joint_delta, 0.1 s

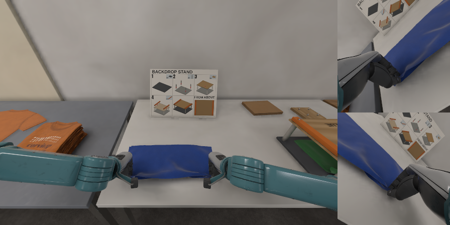R joints 63 49 -74 131 26 -87 77, 454 -169 24, 1 0 -100, 100 -1 1, 0, tips 13 35 124, 17 49 125, 5 50 125. L joints 95 46 -110 131 32 -77 98, 454 155 25, 0 0 -100, -100 0 0, 0, tips 15 -34 124, 21 -49 125, 5 -47 125. Torso joints 238. Base. Head 0 36. Camera 185 0 508, 81 0 -58, 0 -100 0

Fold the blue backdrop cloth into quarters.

R486503493512486497509500t504521493i502487494m500494497 L486501495512483489512501t502481494i499513494m500506497 B500500500
